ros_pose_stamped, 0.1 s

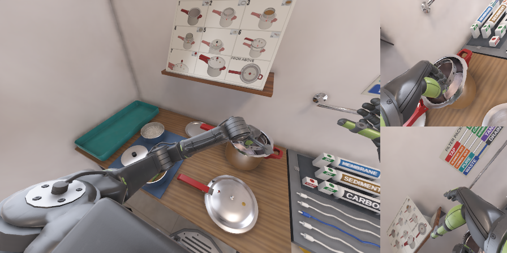R 457 -205 474, 59 79 16, 79 -61 10, 96, tips 15 -12 123, 21 106 124, 4 106 125, -13 107 122, -28 104 102. L 536 -47 183, 15 -8 -99, -89 43 -17, 0, tips 15 -40 124, 20 -54 126, 4 -50 123, -13 -49 121, -27 -51 110. Base. Head 26 44. Camera 97 35 645, 65 32 -69, 44 -90 0
right_pose: {position: {x: 0.4571, y: -0.2055, z: 0.4739}, orientation: {x: -0.565, y: -0.320, z: -0.696, w: 0.307}}
right_gripper: {position: 0.0960}
right_thumb: {thumb_x: 0.0149, thumb_y: -0.0120, thumb_z: 0.1231}
right_index: {index_x: 0.0211, index_y: 0.1056, index_z: 0.1242}
right_middle: {middle_x: 0.0039, middle_y: 0.1063, middle_z: 0.1253}
right_ring: {ring_x: -0.0125, ring_y: 0.1067, ring_z: 0.1216}
right_little: {little_x: -0.0281, little_y: 0.1044, little_z: 0.1022}
left_pose: {position: {x: 0.5357, y: -0.0472, z: 0.1833}, orientation: {x: -0.531, y: 0.843, z: -0.073, w: 0.041}}
left_gripper: {position: 0.0000}
left_thumb: {thumb_x: 0.0148, thumb_y: -0.0398, thumb_z: 0.1235}
left_index: {index_x: 0.0197, index_y: -0.0543, index_z: 0.1255}
left_middle: {middle_x: 0.0037, middle_y: -0.0501, middle_z: 0.1232}
left_ring: {ring_x: -0.0129, ring_y: -0.0487, ring_z: 0.1215}
left_little: {little_x: -0.0271, little_y: -0.0507, little_z: 0.1095}
base: {forward: 0.0000, left: 0.0000, turn_left: 0.000}
head: {pan: 0.451, tilt: 0.762}

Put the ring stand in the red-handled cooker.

right_pose: {position: {x: 0.4572, y: -0.2055, z: 0.4739}, orientation: {x: -0.565, y: -0.321, z: -0.696, w: 0.306}}
left_pose: {position: {x: 0.5418, y: -0.0463, z: 0.1559}, orientation: {x: -0.530, y: 0.848, z: -0.024, w: -0.006}}
left_thumb: {thumb_x: 0.0110, thumb_y: -0.0554, thumb_z: 0.1173}
left_index: {index_x: 0.0196, index_y: -0.0400, index_z: 0.1196}
left_middle: {middle_x: 0.0040, middle_y: -0.0482, middle_z: 0.1222}
left_ring: {ring_x: -0.0115, ring_y: -0.0439, ring_z: 0.1189}
left_little: {little_x: -0.0275, little_y: -0.0511, little_z: 0.1095}
